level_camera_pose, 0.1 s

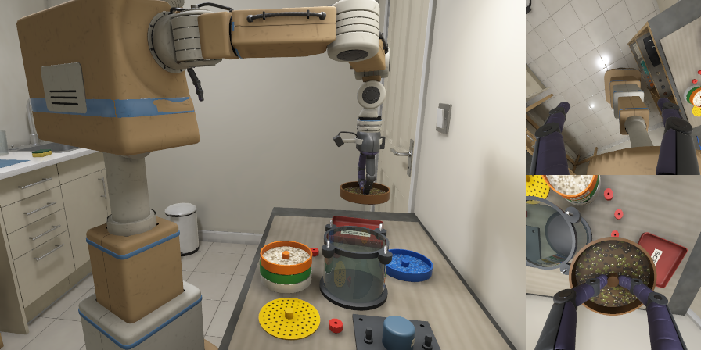R 261 253 817, 0 100 1, 3 -1 100, 12, tips 0 -16 145, 0 14 146. L -267 24 1170, 0 100 0, 81 0 -59, 126, tips 0 75 146, 0 -74 147. Base. Camera 467, 0 25 97, 100 2 0
R565563454500600501503499600012t500500500i500500500 L433506543500600500581500441126t500500500i500500500 B500500500

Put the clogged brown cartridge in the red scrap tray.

R565563454500600501503499600000t500510496i500485494 L433506542500600500581500441126 B513499559
